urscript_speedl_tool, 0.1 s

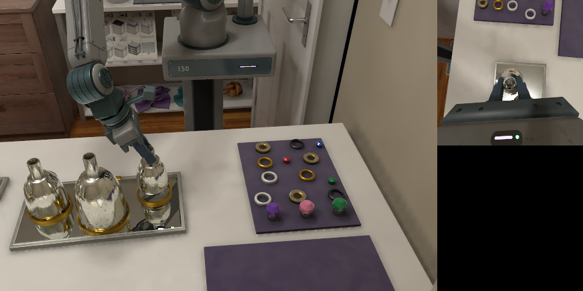R -160 626 735, 41 91 12, 27 0 -96, 26. Base. Camera 769, 0 63 77, 100 0 0

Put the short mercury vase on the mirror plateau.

speedl(in_tool([-0.030, 0.001, 0.066, 0.00, 0.00, 0.00]), a=5)
rq_move(255)
set_base([0.000, 0.000, 0.00])
